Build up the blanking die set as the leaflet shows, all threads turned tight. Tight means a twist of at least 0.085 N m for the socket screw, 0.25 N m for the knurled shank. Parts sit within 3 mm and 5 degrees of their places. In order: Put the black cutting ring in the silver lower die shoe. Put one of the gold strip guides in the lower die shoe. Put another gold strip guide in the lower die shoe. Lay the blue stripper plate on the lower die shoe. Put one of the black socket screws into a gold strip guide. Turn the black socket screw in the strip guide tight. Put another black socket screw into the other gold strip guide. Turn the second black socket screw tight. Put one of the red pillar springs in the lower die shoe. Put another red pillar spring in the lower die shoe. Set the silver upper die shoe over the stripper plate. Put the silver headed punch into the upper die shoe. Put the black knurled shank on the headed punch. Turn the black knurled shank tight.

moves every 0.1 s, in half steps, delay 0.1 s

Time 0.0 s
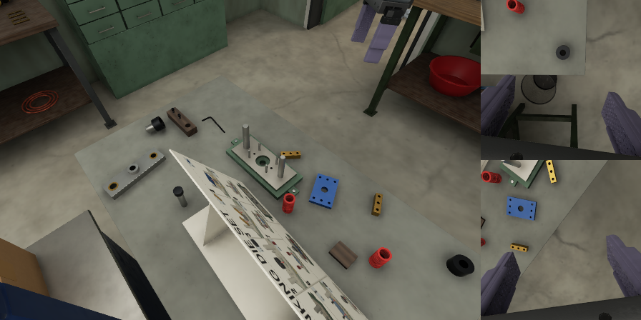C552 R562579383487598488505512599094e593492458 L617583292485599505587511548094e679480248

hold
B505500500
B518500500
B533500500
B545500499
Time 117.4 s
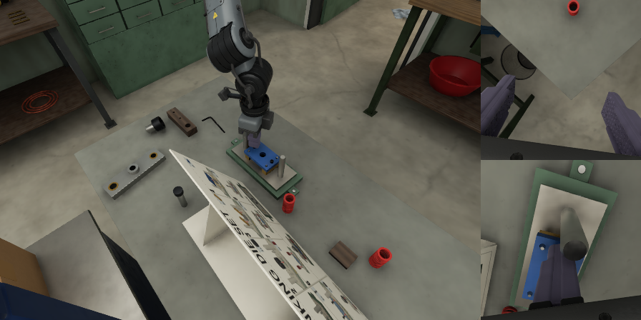C552 R503641372500600500528500596000e483525430 L600582291486599492527511596094e675480304

R500500500500384500500e472476461
R500500500502384500500
R500500500500384500500
R500500498500384498500
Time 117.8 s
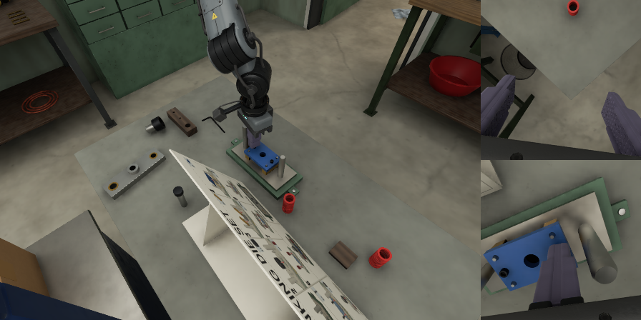C552 R503641372499600500443499582000e475519421 L600583291486599492527511596094e675480304

R500506500500418500500
R500514500500468500500
R502514502500528500500
R502514502500584500500e521528530
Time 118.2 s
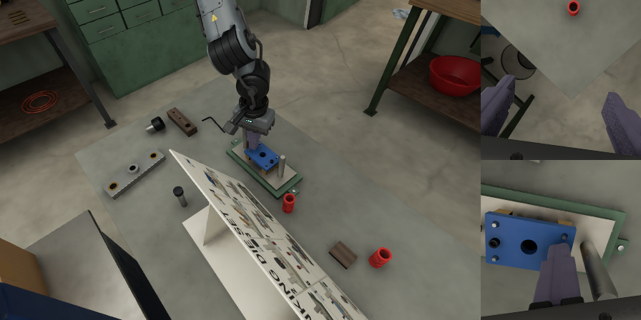C552 R503642372500600500413500550000e473517416 L600582291486599492527511596094e675480304

R502514502500612500500
R502514502500620500500
R502514500500620500500
R502514500500622500500e542542548
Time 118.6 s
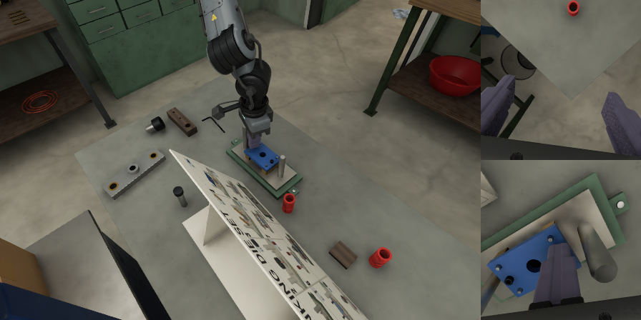C552 R503642372500600500476500597000e477521423 L600583291486599492527511596094e675480304

R502514500498622500500e550546551
R502514500498620500500e556548550
R500514498500620500500
R500514498500622500500
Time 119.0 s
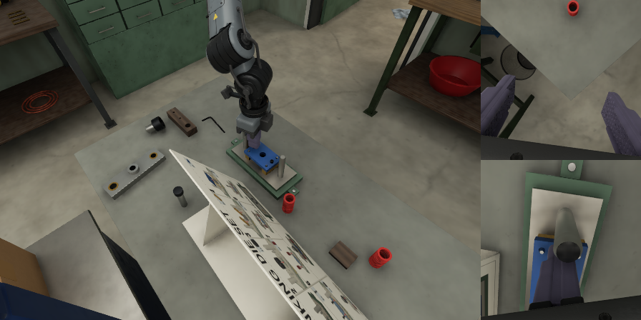C552 R503642372500600500560500580000e486528433 L600583291486599493527511596094e675480304

R500514498498622500500
R500514498498620502500
R498514500500620502500
R498514500500622500500
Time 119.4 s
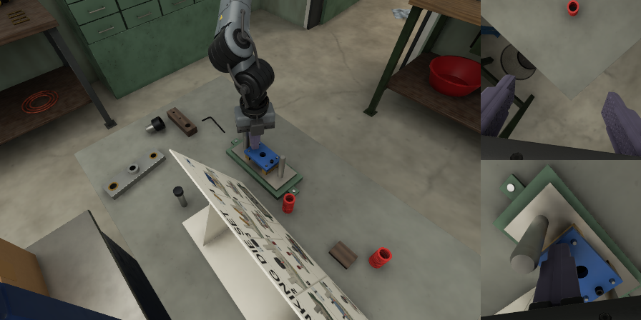C552 R503642372499600500600501504000e500538441 L600583291486599493527511596094e675480304

R498514500498622500500
R498514500498622500500
R498514500500622500500
R498514500500620500500
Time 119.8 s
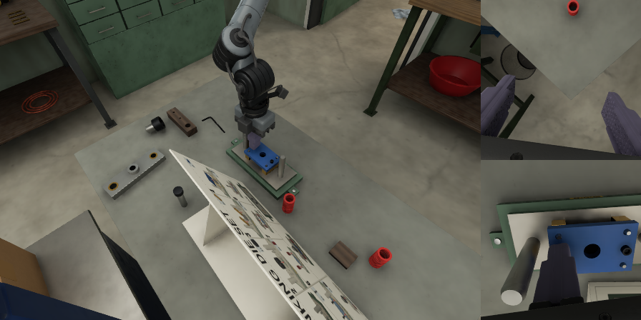C552 R503642372500600500565500424000e520549443 L600583291486599492527511596094e675480304

R498514502500620500500
R498514502500622500500
R498514502500622502500
R498514502500620502500
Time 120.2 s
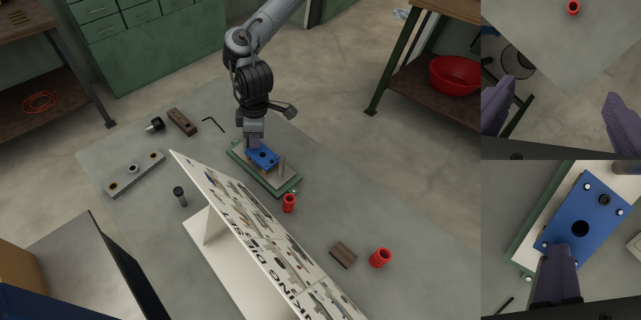C552 R503642372500600500482500402000e542558438 L600583291486599492527511596094e675480304

R497514504498620500500
R497514504498622500500
R499514504500622500500e545502477
R499514504500620500500e513500496
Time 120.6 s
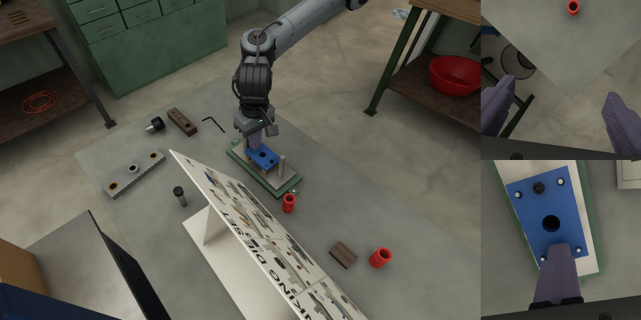C552 R503642372499600500412500452000e563562428 L600583291486599492527511596094e675480304

R499514504498586500500e497498504
R501514504498538500500
hold
hold
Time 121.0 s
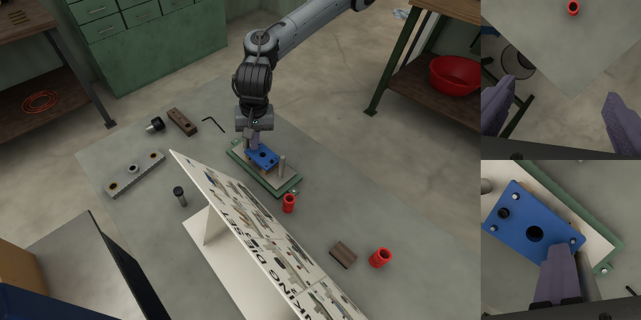C552 R503642372500600500400500499000e566562426 L600583291486599492527511596094e675480304

hold
Re477498516
hold
R502512502e477498514
R502504502e491500505
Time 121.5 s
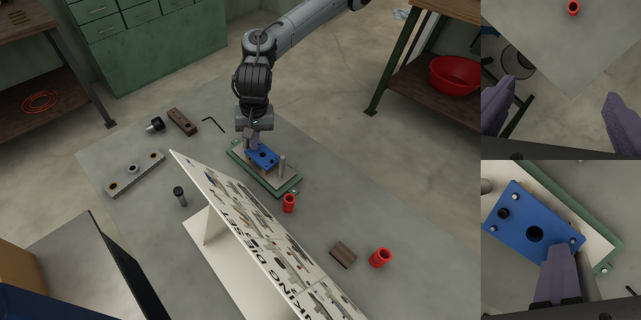C552 R503642372500600500400500499000e564562427 L600583291486599492527511596094e675480304

R502498502500490500500e507500495
R501496504500448500500e504498499
R499496504502408500500
R497500504502388500500
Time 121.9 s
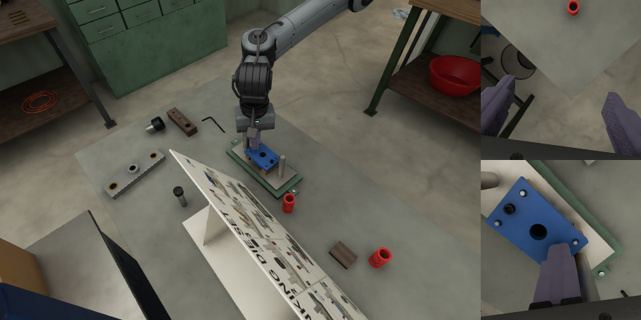C552 R503641372500600499402500482000e564562426 L600582291486599492527511596094e675480304

R498500502500384500500
R500500502500386500500
R500502502500386500500
R500502500500386498500
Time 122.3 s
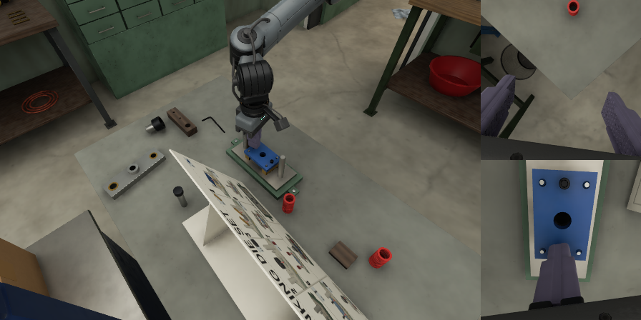C552 R503641372499600500450500413000e549560435 L600582291486599492527511596094e675480304

R500500500500386498500e399466531
R500500500500386500500
R500500502500386500500
R500500500500386498500
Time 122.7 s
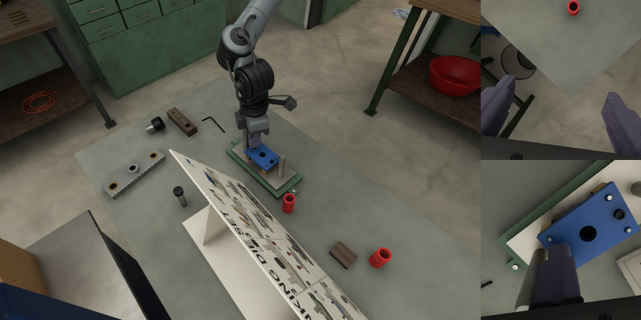C552 R503641372499600500535500406000e528552443 L600582291486599492527511596094e675480304

R498500498500386500500
R500500498500386500500
R502502500500396498500
R500510500500438500500
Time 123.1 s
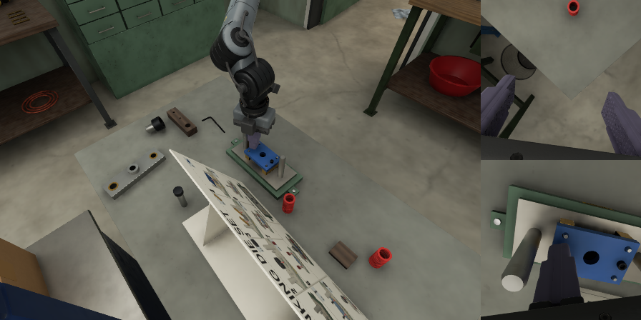C552 R503641372499600500594501467000e508543443 L600582291486599492527511596094e675480304

R500516502500492500500
R502514502500552500500
R502514502500598500500
R502514500500616500500
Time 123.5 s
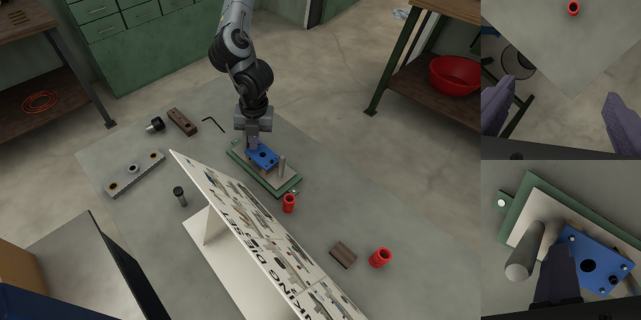C552 R502642372499600500597500478000e506542443 L600582291486599492527511596094e675480304

R502514500500620500500
R502514500498620500500
R502514498498620500500
R500514498500620500500
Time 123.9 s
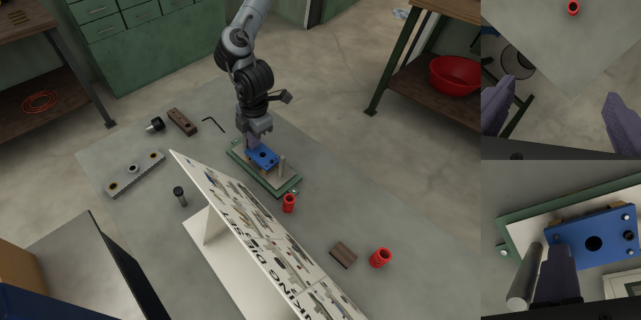C552 R503642372499600500546500411000e527552443 L600583291486599492527511596094e675480304

R500514498500620500500
R500514498498620500500e591526465
R498514498498620500500e583518466
R498514498498620500500e577514463
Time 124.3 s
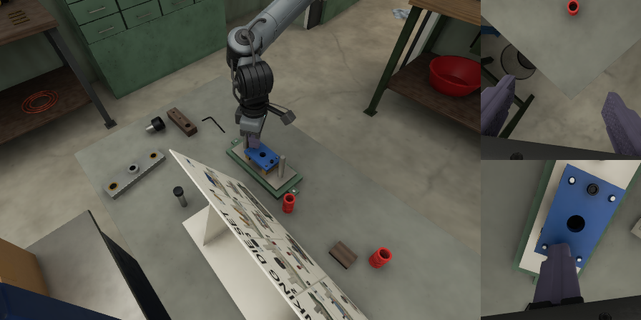C552 R503642372500600500461500408000e549560435 L600583291486599492527511596094e675480304

R498514498498622500500e569508465
R498516500500620500500e545502477
R498516500500610500500e513500496
R498516500500568502500e494500509
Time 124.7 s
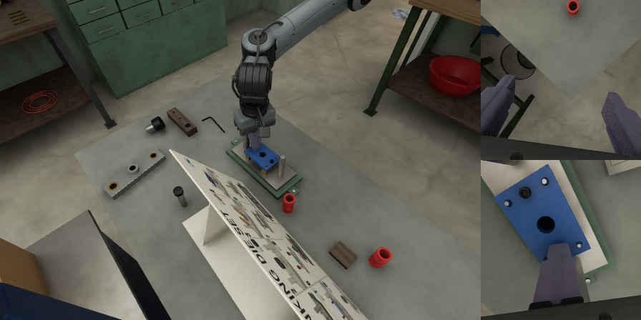C552 R503642372500600500404500471000e565562426 L600583291486599492527511596094e675480304

Re490498510
R496516501500508500500
hold
hold
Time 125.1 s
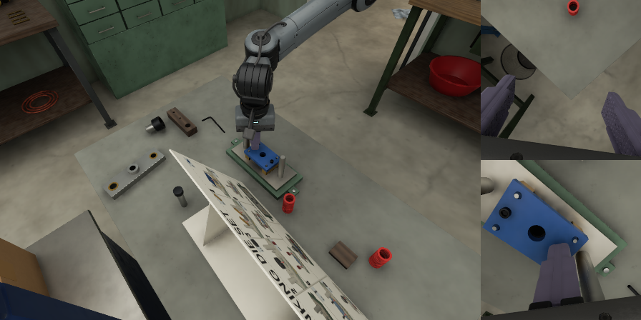C552 R503642372500600500400500499000e566562425 L600582291486599492527511596094e675480304

Re483498517
Re474496524
Re471496525
R496514501
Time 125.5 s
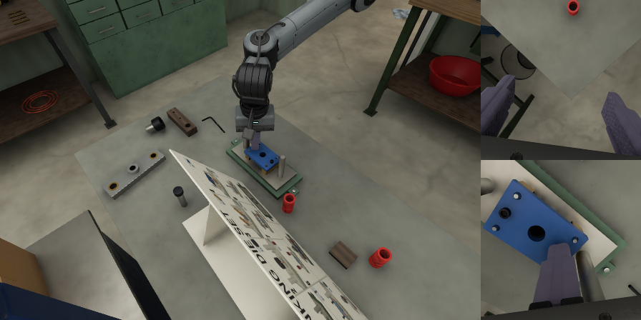C552 R503642372500600501400500500000e565562426 L600583291486599492527511596094e675480304

R496506501
R496498501500496502513
R496496501500456502500e501498504
R497498504500416500500
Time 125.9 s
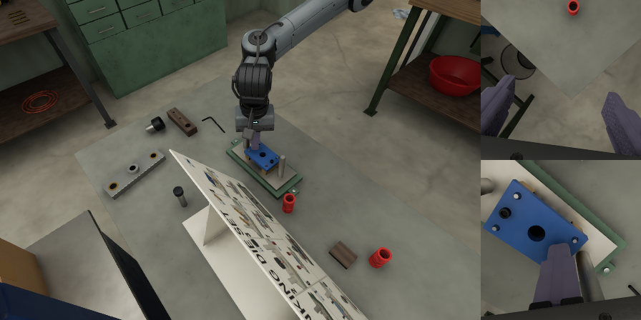C552 R503642372500600500400500498000e564562426 L600583291486599492527511596094e675480304

R504500501500398500500
R500498502500394500500
R500500502500394500500
R500502500500394500500e409480545
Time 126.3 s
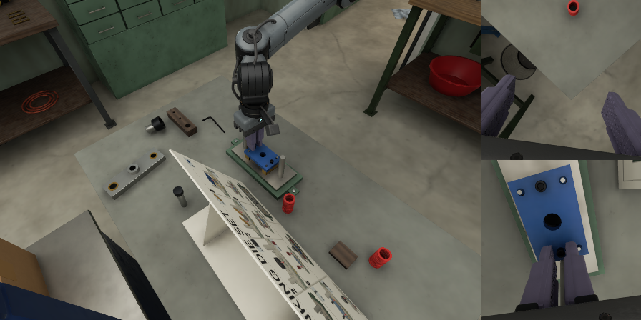C552 R503641372499600500426500433013e556561431 L600582291486599492527511596094e675480304

R500502502500394498500e393472544
R498500502500394498500
R500500498500394500500
R498500498500394500500
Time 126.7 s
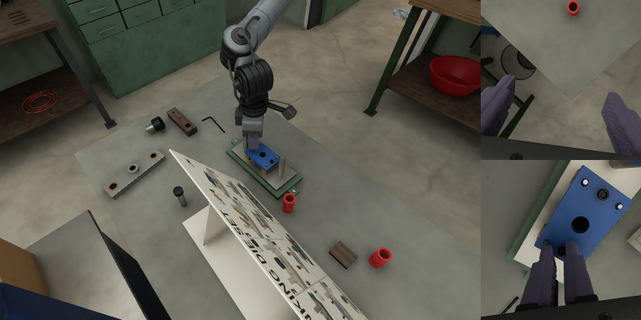C552 R503641372500600500498500400013e535555441 L600582291486599492527511596094e675480304

R494498499500394500500
R498500500500394500500
R502502500500394498500
R500500498500402498500
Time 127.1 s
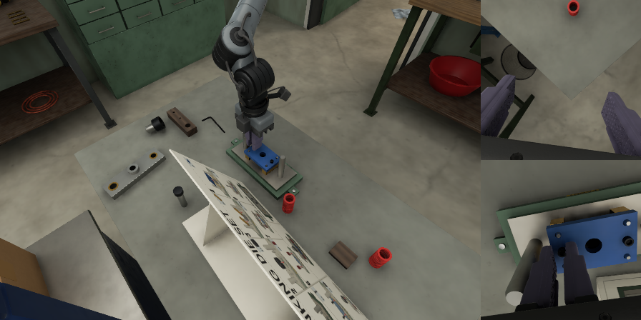C552 R503641372499600500572501430013e517547444 L600582291486599492527511596094e675480304

R498504500500438500500
R500508500
R498508502
R498506500
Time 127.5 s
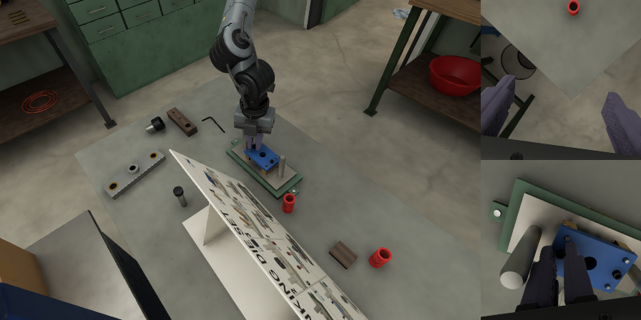C552 R503642372500600500596500472013e506542442 L600582291486599492527511596094e675480304

hold
hold
R500502502500500500487
hold
hold
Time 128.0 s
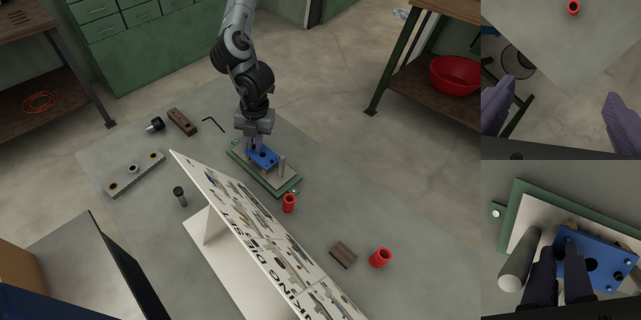C552 R503643372500600500596500471013e507542442 L600582291486599492527511596094e675480304

hold
hold
hold
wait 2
R500502502500542500500
